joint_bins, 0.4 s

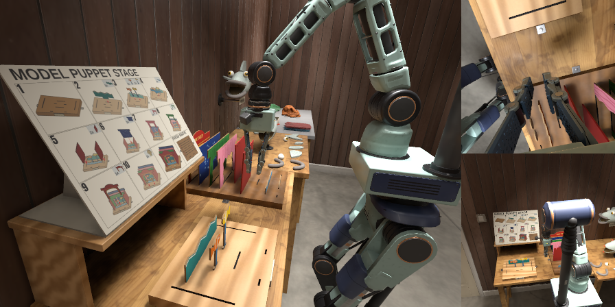R joints -9 20 13 119 -7 40 -64, 417 139 154, 1 0 -100, 100 0 1, 20. Torso joints 401. Base. Camera 302 857 448, 25 -91 -33, -96 -27 3

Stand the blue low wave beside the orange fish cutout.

170 121 120 155 131 106 79 37 128 128 128 128
